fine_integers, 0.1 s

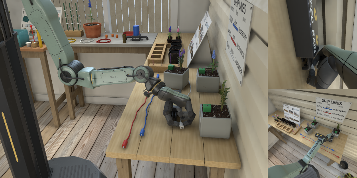R 630 -343 815, 1 -71 -71, 100 -1 3, 4, tips 22 38 129, 24 70 130, 8 53 89, -14 49 79. Base. Camera 384 -1158 1385, 7 90 -43, 99 -10 -5
63023,-34262,81502,17720,17325,-7065,375,2207,3837,12865,2424,6987,13049,816,5256,8892,-1364,4862,7877,0,0,0

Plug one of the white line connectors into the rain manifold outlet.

62947,-34201,81290,17711,17367,-7101,0,2307,4742,12433,2614,6136,12546,815,5153,8549,-1364,4862,7477,0,0,-4
